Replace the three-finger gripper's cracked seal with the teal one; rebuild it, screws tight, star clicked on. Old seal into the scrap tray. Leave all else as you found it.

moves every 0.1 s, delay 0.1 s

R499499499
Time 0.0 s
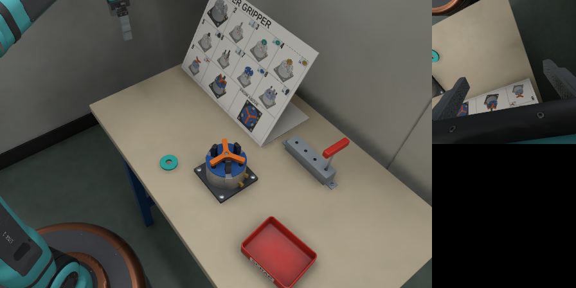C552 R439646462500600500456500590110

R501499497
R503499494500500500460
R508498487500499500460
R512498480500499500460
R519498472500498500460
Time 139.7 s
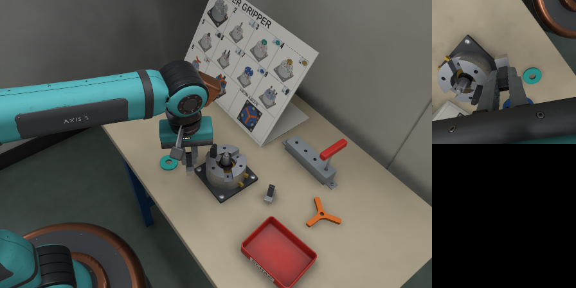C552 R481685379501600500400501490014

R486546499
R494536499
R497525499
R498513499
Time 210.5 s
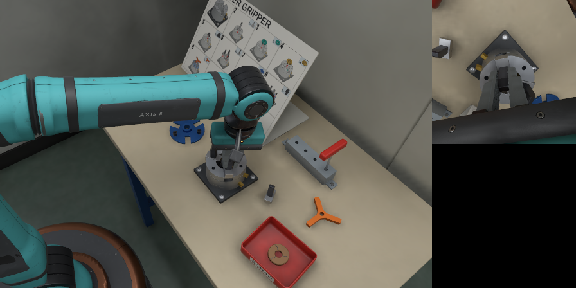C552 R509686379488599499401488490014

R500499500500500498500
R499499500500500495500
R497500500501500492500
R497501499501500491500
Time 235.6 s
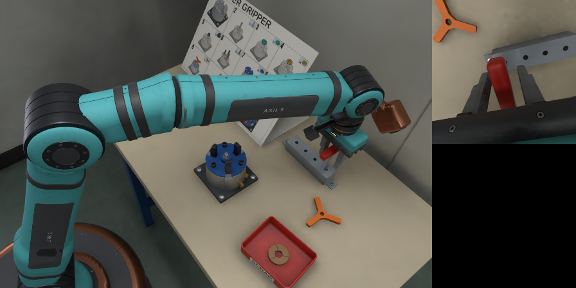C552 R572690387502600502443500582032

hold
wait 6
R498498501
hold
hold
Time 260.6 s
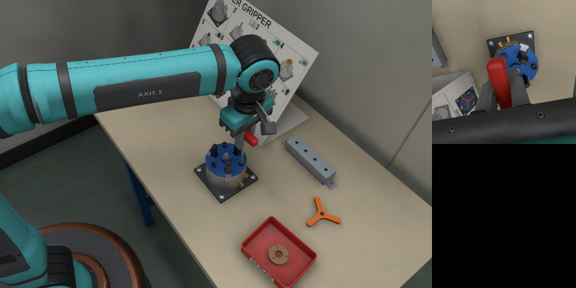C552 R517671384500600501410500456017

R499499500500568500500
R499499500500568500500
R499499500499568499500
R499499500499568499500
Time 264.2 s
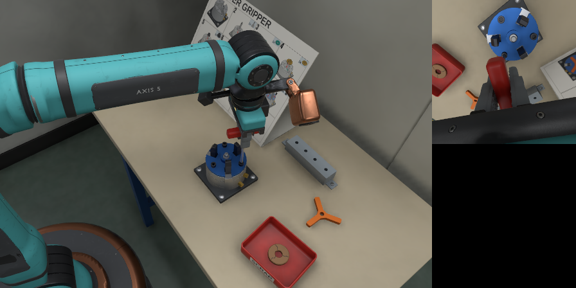C552 R517669384500600499457501590017

R499499499500434500500
R499499499500434500500
R499499500500434500500
R499499500500434501500
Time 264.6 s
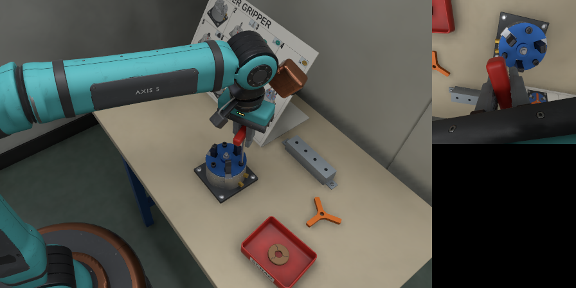C552 R517669384501600499405501531017

R499499500500435501500
R500498500500435501500
R500498500500434501500
R499498500500434501500
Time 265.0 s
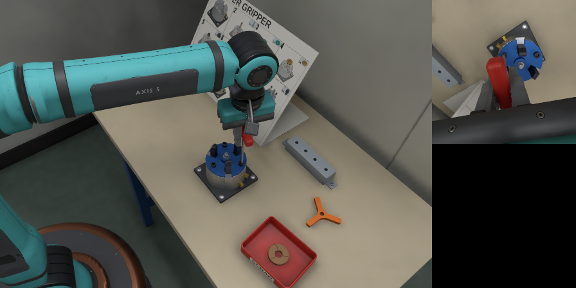C552 R517669384501600500411500453017

R499499500500434500500
R499499500500434500500
R499499500499436500500
R499499500499452501500
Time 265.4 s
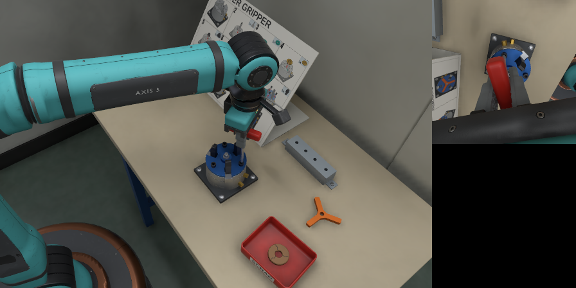C552 R517669384501600500472501404017

hold
R499499499500491500500
R499499499500499500500
hold
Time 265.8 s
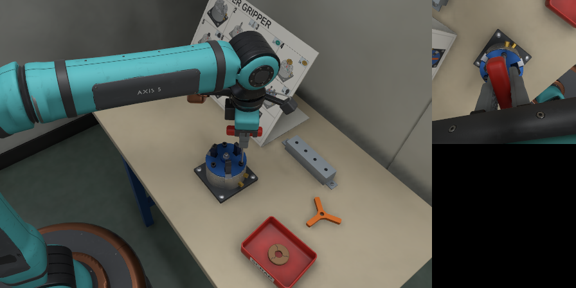C552 R517669384500600500495500400017

hold
R499499500
R499500501
R499502501
R499505500
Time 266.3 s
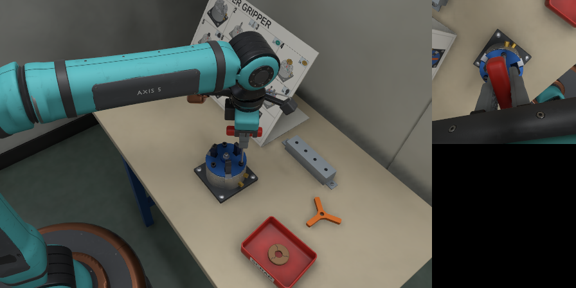C552 R517670384500600500494500400017

R499504500501505500500
R499502500501514500500
R499499500501531500500
R499499500500549500500
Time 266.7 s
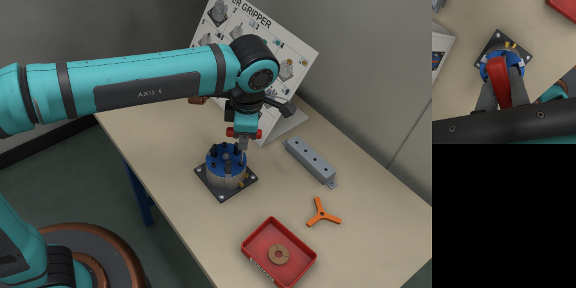C552 R517671384500600500484500401017

R499499500501561500500
R499499500501566499500
R499499500501566499500
R499499500501567499500
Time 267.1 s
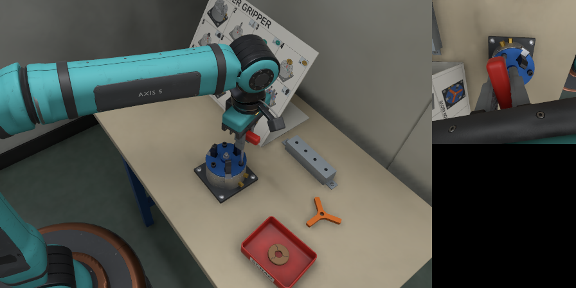C552 R517671384500600500423500436017

R499499500501567500500
R499499500501567499500
R499499500500567499500
R498499500500567499500
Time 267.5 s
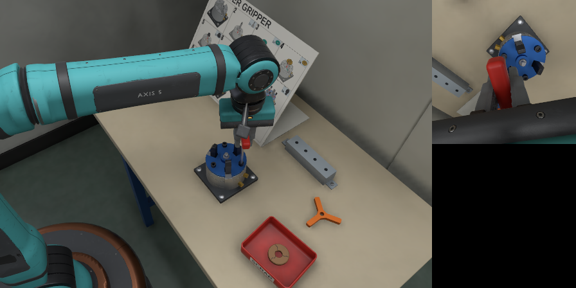C552 R517671384500600500401500513017

R499499500500567500500
R499499500500567500500
R499499500500567500500
R498499500500567500500
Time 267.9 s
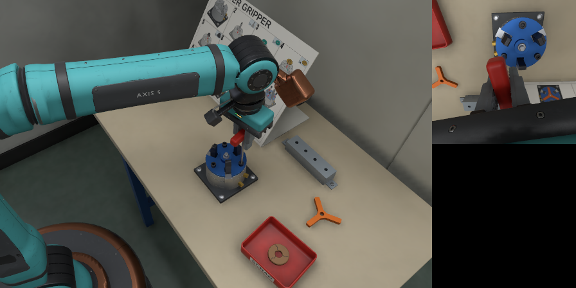C552 R517671384500600500442500581017

R498499500500567500500
R499499500500568500500
R499499500500568501500
R499499500500567501500
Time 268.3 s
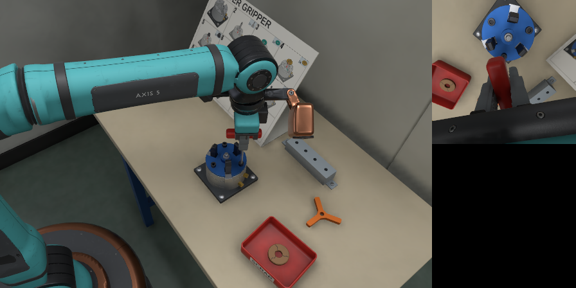C552 R517671384501600500520500598017

R499499500500567501500
R499499501500567501500
R499499501500567501500
R499499501500567501500
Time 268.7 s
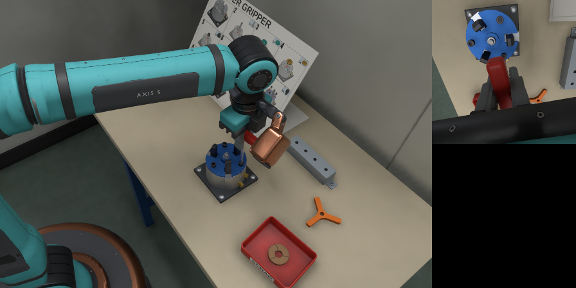C552 R517671384500600500585500552017

R499499500500563500500
R499499500501557500500
R499499500501548500500
R499499500501539500500
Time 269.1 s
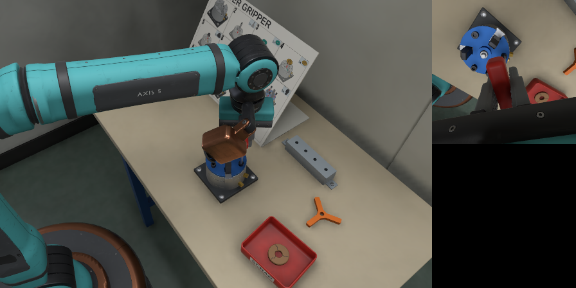C552 R517671384500600500598500481017

R499499500501526501500
hold
hold
R498499500500504500500
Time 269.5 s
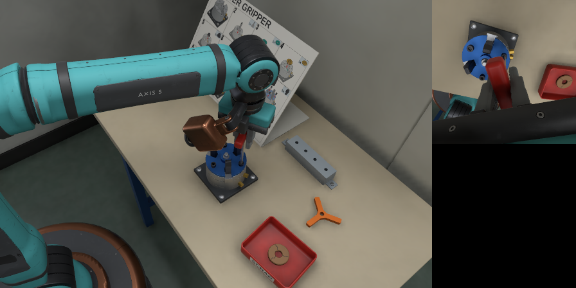C552 R517671384500600500590500456017

hold
hold
R499499500500493500500
R499498500500484500500
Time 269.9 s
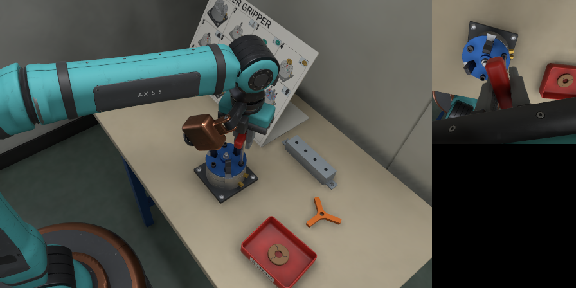C552 R517671384500600500589500455017

R499496500500482500500
R499492500500487500500
R499486500
R498480500500496500500
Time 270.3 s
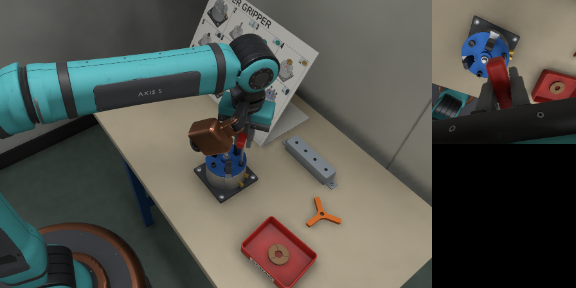C552 R517670384499600500596500472017

R497471499500489500500
R496467499500479500500
R495472499500464500500
R494483500500451500500
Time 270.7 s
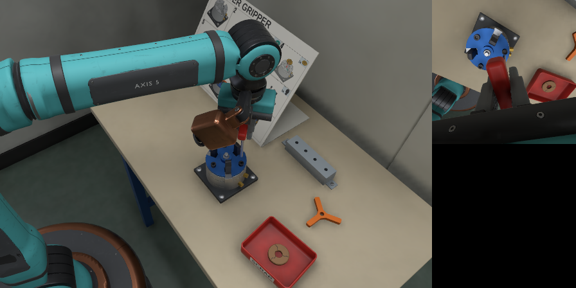C552 R516661384499600500599501488017

R492492500500441500500
R492497499500436499500
R491498499500434499500
R491499499500433499500
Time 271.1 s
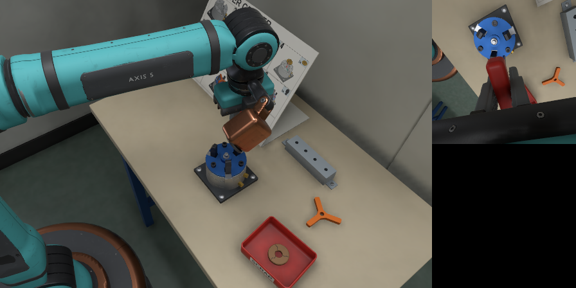C552 R514658384500600500583501556017

R491499499500433500500
R491499499500434500500
R491498499501434500500
R491498499501434500500
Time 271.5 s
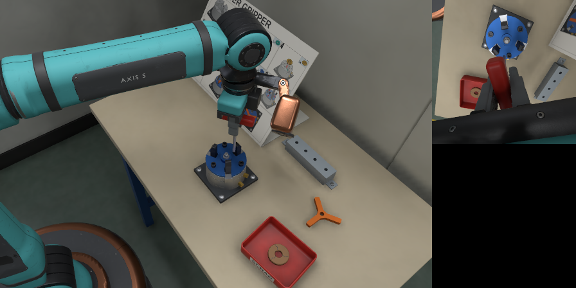C552 R511658384500600499516501599017

R491498498501433500500
R492499499500434499500
R492499499500434499500
R491499499500434500500
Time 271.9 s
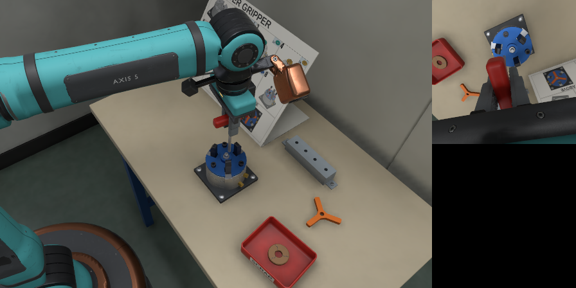C552 R508658383500600500440501580017

R491499499500433500500
R491499499500433501500
R491499499501433500500
R491499499500434501500
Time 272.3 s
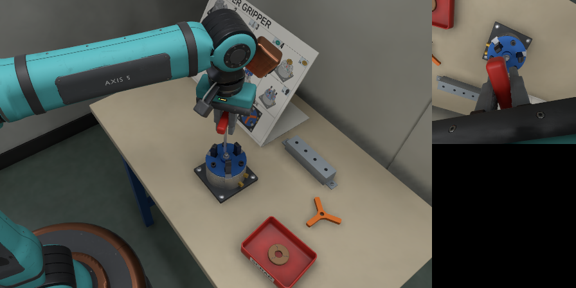C552 R505658383501600500401501511017

R491499498500434500500
R491498499500434500500
R491498499500434500500
R491500499500434501500
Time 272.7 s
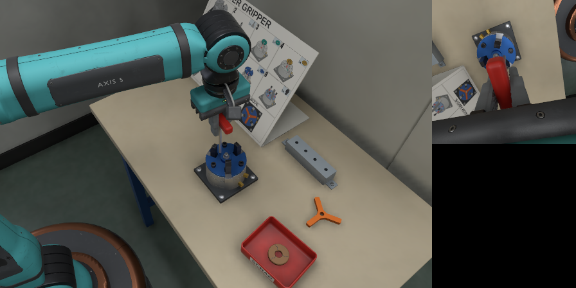C552 R503658383501600501424501435017

R492507499499437501500
R493515499499443500500
R494518499499456500500
R495516499500470500500
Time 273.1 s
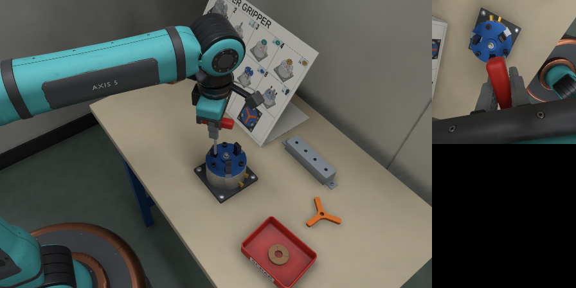C552 R500661382500600500488500401017

R497510500500484500500
hold
hold
hold
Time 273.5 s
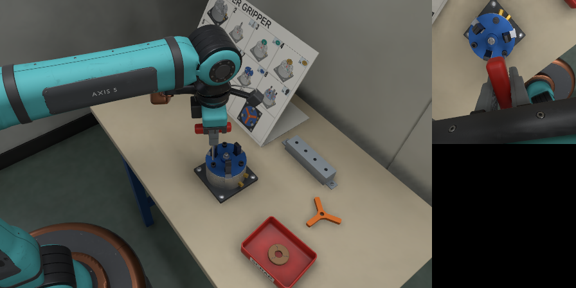C552 R499665382500600500508500400017

R499503499
R499507499500501500500
R499509499
R499509499
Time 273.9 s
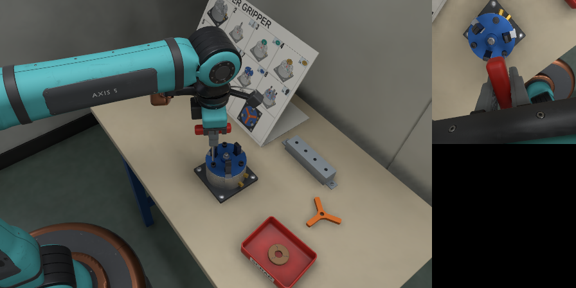C552 R499667382500600500507500400017

R499508499
R499507499500501500500
R499504500500507500500
R499501500500517500500
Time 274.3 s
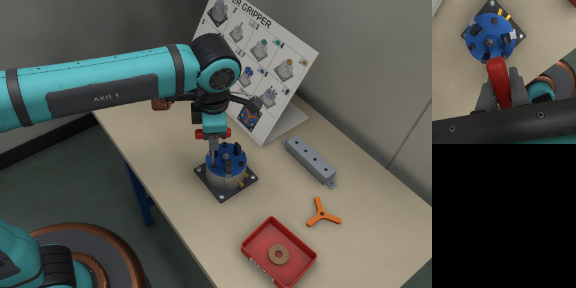C552 R499670382500600500506500400017

R499499500500535500500
R499499499500552500500
R499499499501563500500
R499499499501567500500
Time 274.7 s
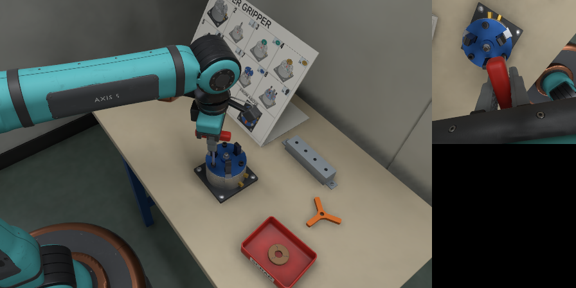C552 R500670382500600500462500408017

R499499499500568500500
R499499500500568500500
R499499500500568500500
R499499500500568500500
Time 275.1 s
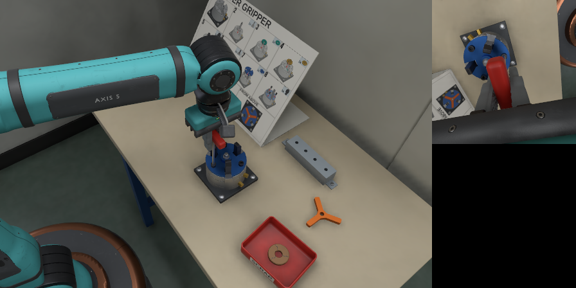C552 R500670382500600500406500466017

R499499500500568500500
R498499500500568499500
R498499500500568499500
R498499500500568499500
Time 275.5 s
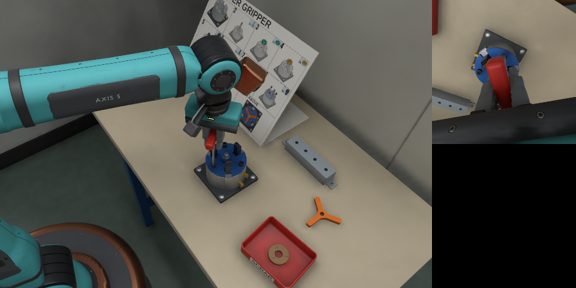C552 R499670382500600500411500546017

R499499500500568500500
R499499500500567500500
R499499500500567500500
R499499500500568500500
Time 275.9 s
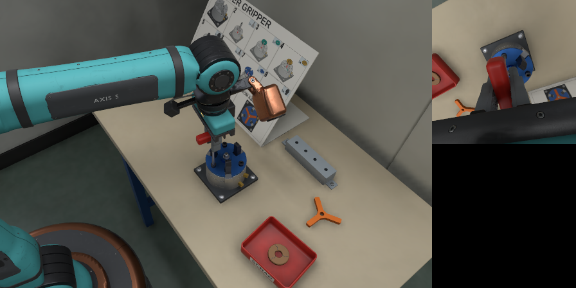C552 R499670382500600500474500597017

R499499500500568500500
R499499500500568501500
R499499500500568501500
R499499500500568501500
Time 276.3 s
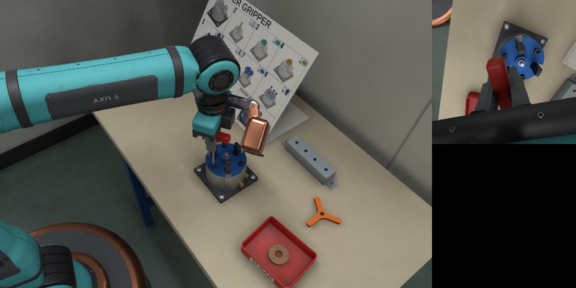C552 R499670382500600500554500584017

R499499500500568501500
R499499500500568501500
R499499500500568501500
R499499500500568501500
